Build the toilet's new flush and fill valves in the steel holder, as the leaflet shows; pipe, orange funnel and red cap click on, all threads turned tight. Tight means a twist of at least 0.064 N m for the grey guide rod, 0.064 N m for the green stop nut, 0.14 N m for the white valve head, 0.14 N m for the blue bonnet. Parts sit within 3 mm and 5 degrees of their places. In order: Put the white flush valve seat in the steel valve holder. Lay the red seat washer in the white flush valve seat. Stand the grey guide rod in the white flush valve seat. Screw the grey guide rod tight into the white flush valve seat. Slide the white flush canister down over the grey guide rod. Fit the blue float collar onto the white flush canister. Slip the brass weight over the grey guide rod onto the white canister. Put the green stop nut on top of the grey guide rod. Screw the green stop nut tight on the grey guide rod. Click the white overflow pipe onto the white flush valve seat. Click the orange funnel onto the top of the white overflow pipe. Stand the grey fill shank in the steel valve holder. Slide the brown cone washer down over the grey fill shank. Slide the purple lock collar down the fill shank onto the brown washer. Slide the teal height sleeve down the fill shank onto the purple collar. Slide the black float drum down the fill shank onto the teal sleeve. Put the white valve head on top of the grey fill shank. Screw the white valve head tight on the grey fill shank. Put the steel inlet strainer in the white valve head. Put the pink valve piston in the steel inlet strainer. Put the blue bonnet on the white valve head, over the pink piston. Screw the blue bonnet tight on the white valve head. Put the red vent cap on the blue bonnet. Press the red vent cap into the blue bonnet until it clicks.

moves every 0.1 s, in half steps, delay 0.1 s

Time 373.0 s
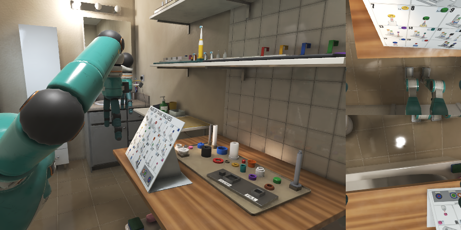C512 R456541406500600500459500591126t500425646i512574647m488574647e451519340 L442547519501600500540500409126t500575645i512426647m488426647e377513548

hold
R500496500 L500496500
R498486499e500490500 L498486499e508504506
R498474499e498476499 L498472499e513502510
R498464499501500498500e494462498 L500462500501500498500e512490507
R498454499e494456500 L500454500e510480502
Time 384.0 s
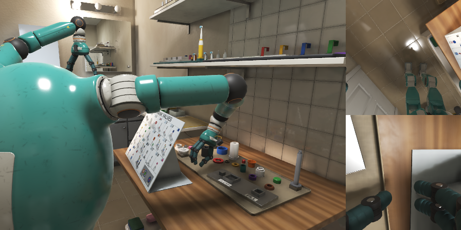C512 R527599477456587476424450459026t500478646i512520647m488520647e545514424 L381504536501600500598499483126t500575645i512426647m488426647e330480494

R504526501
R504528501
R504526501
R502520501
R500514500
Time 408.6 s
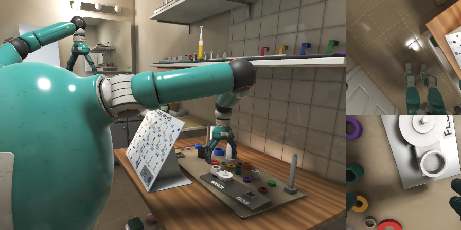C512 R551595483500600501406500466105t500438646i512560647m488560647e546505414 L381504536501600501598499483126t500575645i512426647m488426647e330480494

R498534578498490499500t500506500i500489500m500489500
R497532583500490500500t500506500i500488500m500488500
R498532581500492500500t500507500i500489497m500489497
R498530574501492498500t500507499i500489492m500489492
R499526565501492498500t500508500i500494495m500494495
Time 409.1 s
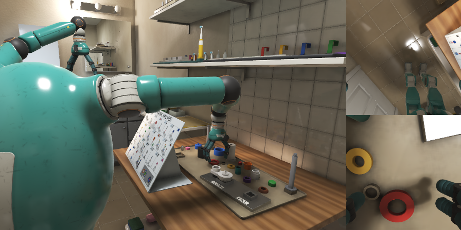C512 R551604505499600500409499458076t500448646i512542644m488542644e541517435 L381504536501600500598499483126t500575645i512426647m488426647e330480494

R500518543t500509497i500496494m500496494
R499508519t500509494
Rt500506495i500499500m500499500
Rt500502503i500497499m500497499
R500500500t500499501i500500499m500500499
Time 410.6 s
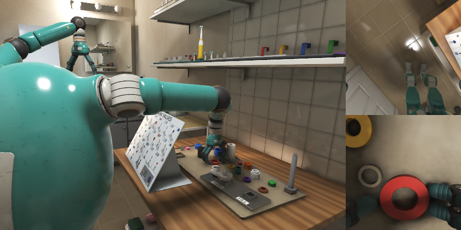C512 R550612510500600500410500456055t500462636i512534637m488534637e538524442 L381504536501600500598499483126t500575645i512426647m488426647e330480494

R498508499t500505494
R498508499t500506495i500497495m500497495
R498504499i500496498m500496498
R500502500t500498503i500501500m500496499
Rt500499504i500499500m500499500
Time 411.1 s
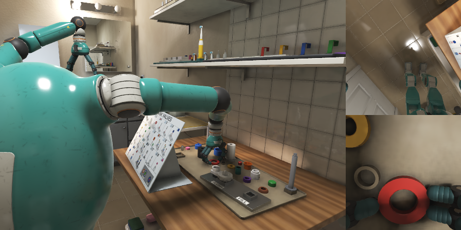C512 R550613510500600500410500456048t500466631i512531631m488530631e538525442 L381504536501600500598499483126t500575645i512426647m488426647e330480494

Rt500503503i500498500m500499500
Rt500504501i500497499
R501500498t500504498i500496498m500497498
R498494499t500504497
R498484492t500505497i500496499m500496499
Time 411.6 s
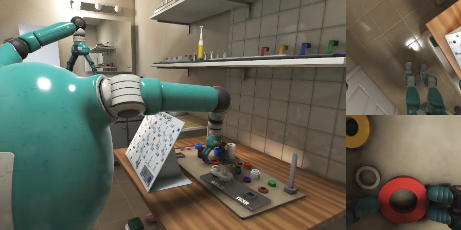C512 R550612510500600500410500456047t500466632i512531631m488530630e538524442 L381504536501600500598499483126t500575645i512426647m488426647e330480494

R501470481500502500500t500505497m500497500
R501460460500508500500e521458459
R498456436500514500500e528446437
R497454418500520500500
R500456408500526500500
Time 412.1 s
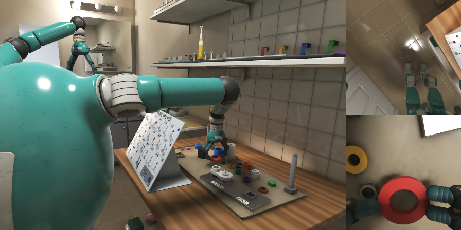C512 R550601494501600500405501468047t500467631i512531631m488531631e544513427 L381504536501600500598499483126t500575645i512426647m488426647e330480494

R501456406500530500500
R500464401499530502500
R501472399499530502500
R501478399499532502500
R502490405499530502500
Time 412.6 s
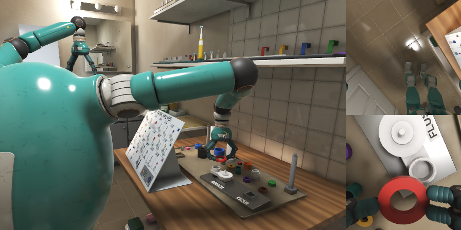C512 R550593466500600500400500497047t500467631i512531631m488531631e546500402 L381504536501600500598499483126t500575645i512426647m488426647e330480494

R502504415499524502500
R504508440500516500500
R502504475500508500500
hold
hold
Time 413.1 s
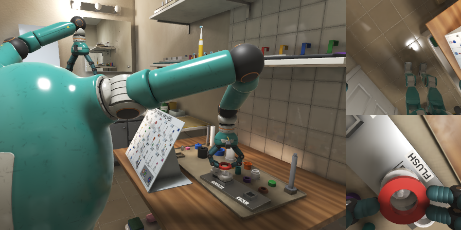C512 R551594456500600500400500508047t500467631i512531631m488531631e544495393 L381504536501600500598499483126t500575645i512426647m488426647e330480494

hold
hold
R502504501499500502500
R503510502498500503500
R506516502498500506500
R507518504498500506500
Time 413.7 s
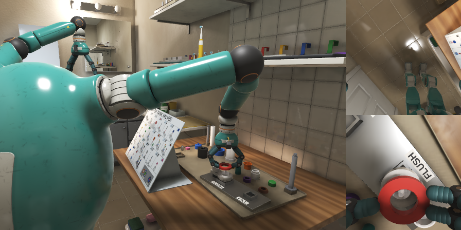C512 R551595456498600499400498507047t500467631i512531631m488531631e545496394 L381504536501600500598499483126t500575645i512426647m488426647e330480494

R505518503
R502516501
R500516500
R500516500
R500514500
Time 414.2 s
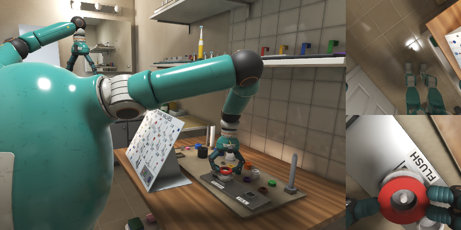C512 R552600457496600499400496508047t500467631i512531631m488531631e546498397 L381504536501600500598499483126t500575645i512426647m488426647e330480494

R500510500
hold
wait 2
Rt500502499i500498499m500498499
R500498500t500499500i500499500m500499500
R500496500t500499502i500502500m500502500
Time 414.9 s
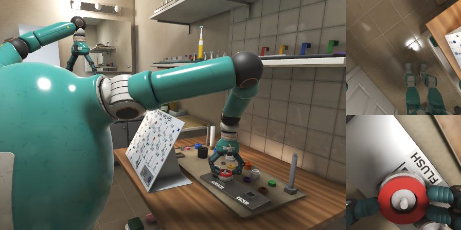C512 R552602457496600499400496508048t500466631i512531631m488531631e546499397 L381504536501600500598499483126t500575645i512426647m488426647e330480494

R500496500t500498504i500503503m500503502
R500492500t500497506i500505505m500505504
R501486503t500498504i500505506m500506506
R499472512502500501500t500499501m500504505
R498458525503504499500i500501502
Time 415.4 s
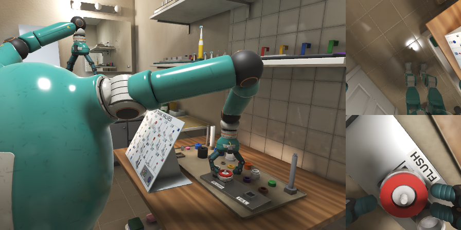C512 R552596459496600500400496508058t500463636i512538637m488538637e545497396 L381504536501600500598499483126t500575645i512426647m488426647e330480494

R499446545506508499500
R497442561508510498500
R497448575511514498500t500499501
R495458586512516496500
R496470591513518495500
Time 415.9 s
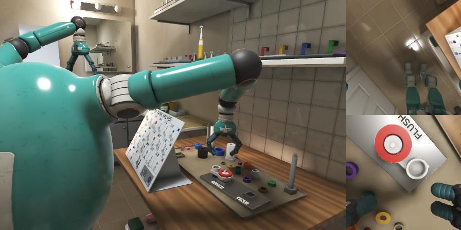C512 R551584476498600508402497518058t500462637i512538638m488538638e546498401 L381504536501600500598499483126t500575645i512426647m488426647e330480494

R495480596516520494500e503512553
R494492598516520494500
R494498598516520494500
R495504596516520491500
R496506599516518491500
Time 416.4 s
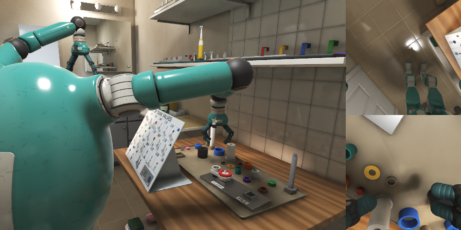C512 R550581503507597521407499536059t500462637i512538638m488538638e546503418 L381504536501600500598499483126t500575645i512426647m488426647e330480494

R494508598516518491500
R494506595513518492500
R495500586510516492500e477516569
R496496570509512494500
R497496539
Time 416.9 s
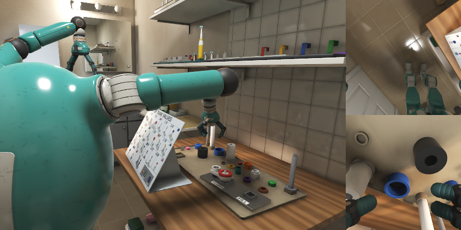C512 R548582528517594530414500550059t500462637i512538638m488538638e540509436 L381504536501600500598499483126t500575645i512426647m488426647e330480494

hold
R503500499
hold
Rt500499500
Rt500494503i500505503m500504503
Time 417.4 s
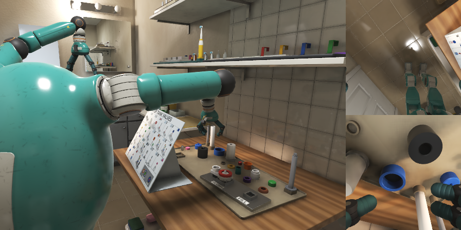C512 R548582529518594530414500550059t500462637i512538638m488538638e540510438 L381504536501600500598499483126t500575645i512426647m488426647e330480494

Rt500483508i500516508m500516508
Rt500473509i500523509m500523509
Rt500473505i500529505m500529505
Rt500483502
Rt500490499i500512499m500512499
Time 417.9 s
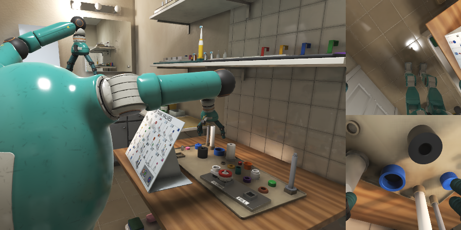C512 R548582529518594530414500550123t500430646i512570647m488570647e540510438 L381504536501600500598499483126t500575645i512426647m488426647e330480494

Rt500495499i500504500
hold
hold
R515490481500512500500t500505500i500495500m500495500
R533480459499526502500t500513500i500487500m500487500
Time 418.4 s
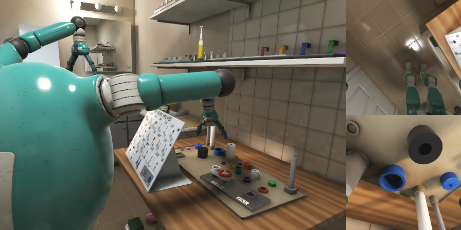C512 R551580526520594529417500556126t500428646i512571647m488571647e540509436 L381504536501600500598499483126t500575645i512426647m488426647e330480494

R545472444495538504500t500512500m500488500
R550468437494546505500t500510500i500489500m500488500
R548470440497544505500t500507500i500489500m500488500
R540476452498534503500i500489500m500488500
R524486472497518501500t500505500i500489500m500488500
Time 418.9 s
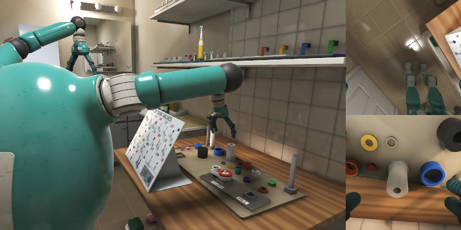C512 R562573512524595518441499580094t500442646i512554647m488553647e543504427 L381504536501600500598499483126t500575645i512426647m488426647e330480494

Rt500506500i500489500m500488500
Rt500507500i500489500m500488500
R500500500500500500500t500508500i500489500m500488500
Rt500509500i500488500m500488500
Rt500509500i500488500m500488500 B503503503
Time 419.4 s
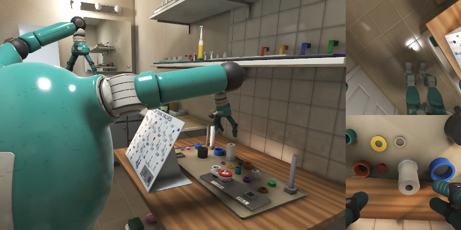C512 R563573511524595517443500582067t500452646i512537647m488535647e543504426 L381504536501600500598499483126t500575645i512426647m488426647e330480494

Rt500509500i500488500m500488500 B510509512
Rt500509500i500487500m500488500 B519518523
Rt500512500i500494500m500495500 B527525532
Rt500512500i500494500m500496500 B531529537
Rt500513500i500496500m500498500 B532530537
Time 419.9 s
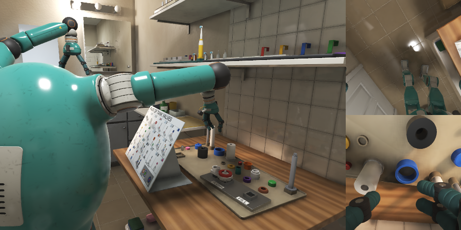C512 R545573537522596519435500576038t500468646i512523647m488522647e533504451 L361504546501600500600499492126t500575645i512426647m488426647e313480499

Rt500502499i500497499 B529527534
Rt500504499i500495499m500495499 B522521527
Rt500505500i500499500m500499500 B513512517
Rt500504499i500498499m500499499 B506505508
Rt500507498i500496499m500497499 B511504511
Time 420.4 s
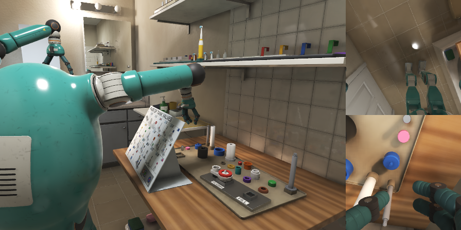C512 R524573561521595521429500570024t500477645i512518646m488519646e520504474 L340504553501600501600499501126t500575645i512426647m488426647e298480502

Rt500502500i500501500m500501500 B524509523
R494504508 B538515536
R488506514497500500500i500503501 B545518544
B546519544
B538516537
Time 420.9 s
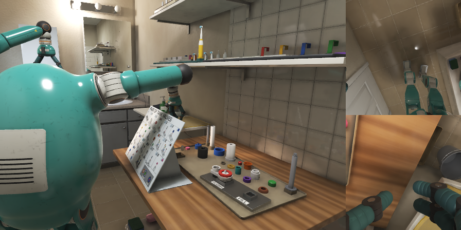C512 R497573597518596523420500560024t500479645i512519646m488519646e505504510 L316505566501600500599499514126t500575645i512426647m488426647e281480509

B524510524
B509504509
hold
hold
hold
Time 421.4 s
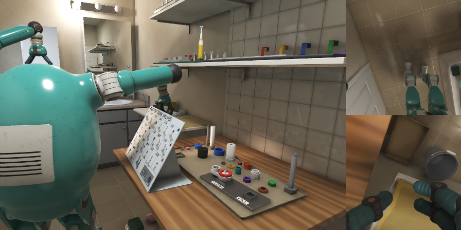C512 R489573606517596524418500557024t500479645i512520647m488519646e499504521 L309503567500600501598499518126t500575645i512426647m488426647e275480510

hold
hold
hold
hold
hold
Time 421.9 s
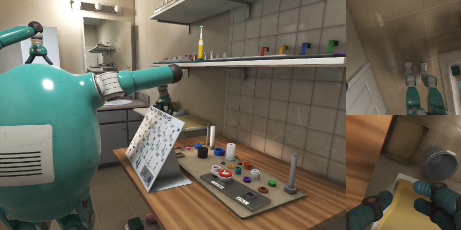C512 R488573607517596524418500557024t500479645i512520647m488519646e499504521 L308504568500600501598499518126t500575645i512426647m488426647e275480510

hold
R524500485498512501500
R552500470497526502500
R571498459496538505500
R581500452496548505500
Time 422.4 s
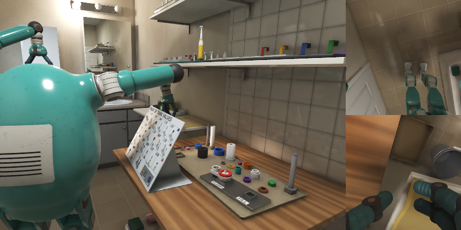C512 R498573601518596519429500570024t500479645i512520647m488519646e501503517 L308504568501600501598499518126t500575645i512426647m488426647e275480510

R587500450496554505500
R587500450495556506500
R589498449496558508500
R587498450496558508500
R587498450497558507500
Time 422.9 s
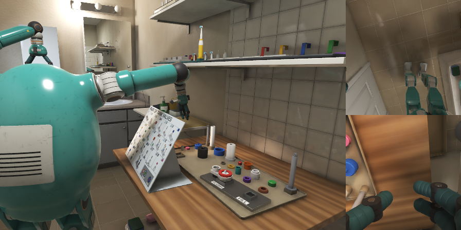C512 R524573586517598504480500598024t500479645i512520647m488519646e505502510 L308504568501600501598499518126t500575645i512426647m488426647e275480510

R587500450500556507500
R589500449500556507500
R586498451500552507500
R576498455502542506500
R562500463501532504500
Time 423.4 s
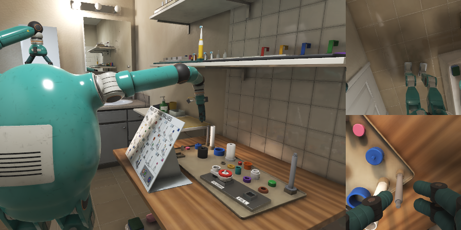C512 R546572574511599498525500597024t500479645i512520647m488519646e507504508 L308504568501600501598499518126t500575645i512426647m488426647e275480510

R537500479500518503500
hold
hold
hold
hold
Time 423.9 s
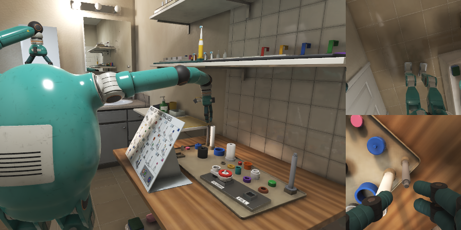C512 R550573571509600497532500595024t500479645i512520647m488519646e507505509 L308504568501600501598499518126t500575645i512426647m488426647e275480510

hold
R502500499
hold
R503500500
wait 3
R497514500
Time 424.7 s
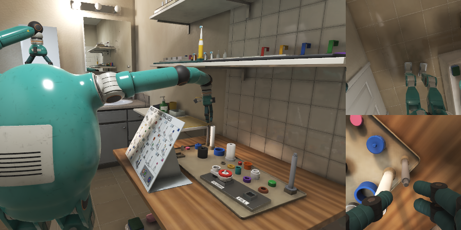C512 R551573571509599497532500595024t500479645i512520647m488519646e507506509 L308504568500600501598499518126t500575645i512426647m488426647e275480510

R498528501
R500542500
R500550500e497512507
R500544500
R500530500
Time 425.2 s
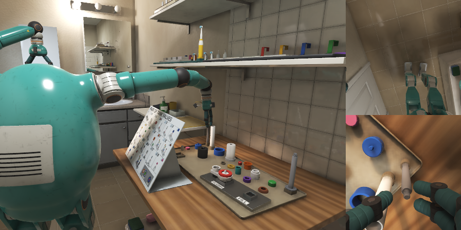C512 R550583571509599497532500595024t500479645i512520647m488519646e506509511 L308504568500600501598499518126t500575645i512426647m488426647e275480510

R500516500
R500506500
hold
R500500500
Rt500504500i500496500m500497500
Rt500505500i500495500m500496500
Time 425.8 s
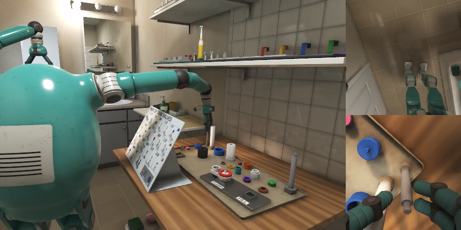C512 R550585571509599497532500595020t500481645i512518647m488518646e506510511 L308504568501600501598499518126t500575645i512426647m488426647e275480510

Rt500505500i500495500
Rt500505500i500495500m500496500
Rt500505500i500495500m500496500
Rt500505500i500495500m500496500
Rt500505500i500495500m500496500
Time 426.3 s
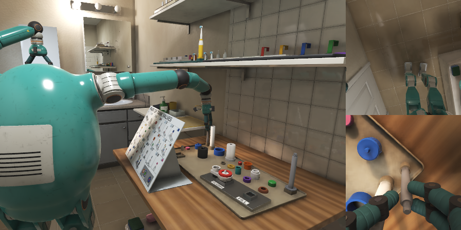C512 R550585571509599497532500595007t500488646i512511647m488513646e506510511 L308504568501600501598499518126t500575645i512426647m488426647e275480510

Rt500505500i500495500m500496500
Rt500501500i500499500m500499500
Rt500504498i500497498m500497499
Rt500508496i500494497m500495498
Rt500510495i500493496m500493497
Rt500509496i500493497
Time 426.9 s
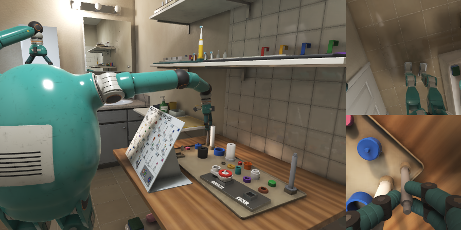C512 R550585571509599497532500595003t500490645i512509646m488512647e506510511 L308504568501600501598499518126t500575645i512426647m488426647e275480510

R500496500t500509496i500493497m500492497
R500490500m500493497
R500474500
R497460500499498498500
R485458503499492498500
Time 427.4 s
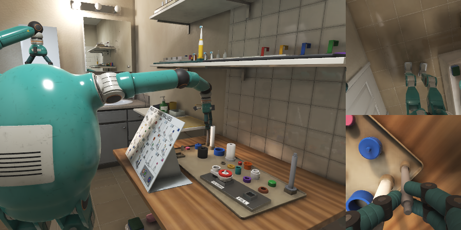C512 R550582571510599496532500595002t500491645i512509646m488511646e507508510 L308504568500600501598499518126t500575645i512426647m488426647e275480510

R470464509500484497500
R446468507500466497500 L500500500
R426466499498448497500
R417466488499440496500
R419470479500436497500
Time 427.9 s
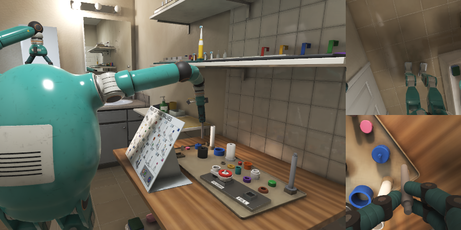C512 R537571572514599500501500600002t500491645i512509646m488511646e509498499 L308504568500600501598499518126t500575645i512426647m488426647e275480510

R423474474499432498500
R426478469497432500500
R428478468498432501500
R432478467500432503500
R435478468500434503500
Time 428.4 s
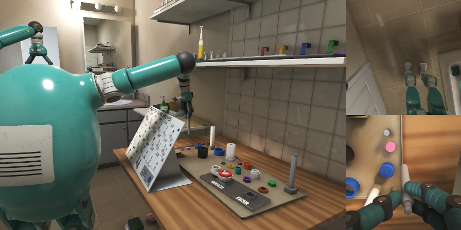C512 R514564563512599510435500576002t500491645i512509646m488511646e511490483 L308504568501600501598499518126t500575645i512426647m488426647e275480510

R436478469497434502500e501492460
R440476471497432502500
R444474476497434502500
R448468483497434502500
R454464491494434502500
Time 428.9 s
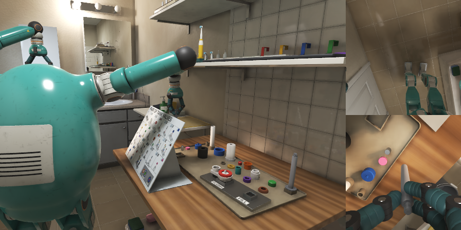C512 R498556556504599514403500523002t500491645i512509646m488511646e510488474 L308504568500600501598499518126t500575645i512426647m488426647e275480510

R463458507493440500500
R474458519494450502500
R486474515496470501500
hold
R500498500
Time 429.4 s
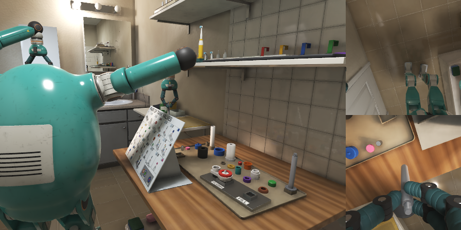C512 R492548558499599510401500486002t500491645i512509646m488511646e511489479 L308504568500600501598499518126t500575645i512426647m488426647e275480510

hold
B499500499
B490497492
B477493479
B465490468
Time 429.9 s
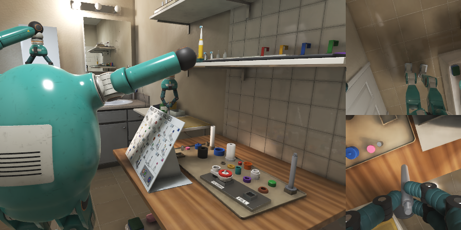C512 R494548554499600510401501488002t500491645i512509646m488511646e513489471 L311505568501600500599499516126t500575645i512426647m488426647e278480509

B461489466
R502500493501500502500 B468491473
B484495486
B494497494
B490492491
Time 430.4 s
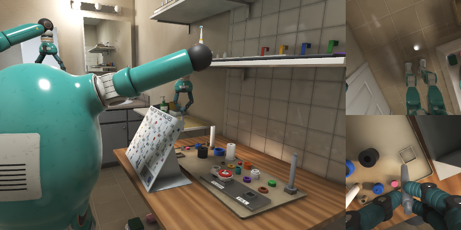C512 R511548526499599511400500497002t500491645i512509646m488511646e520488446 L329503556500600501600500507126t500575645i512426647m488426647e290480504

B479485481
B467478472
B459473467
B454470463
B452469461
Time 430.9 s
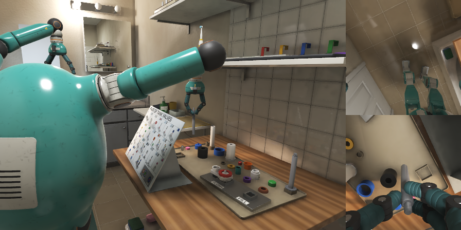C512 R532548496501599511400500508002t500491645i512509646m488511646e533488414 L355504545501600501600499496126t500575645i512426647m488426647e310480496

B453470462
B456472464
B462475468
B470480475
B481487483
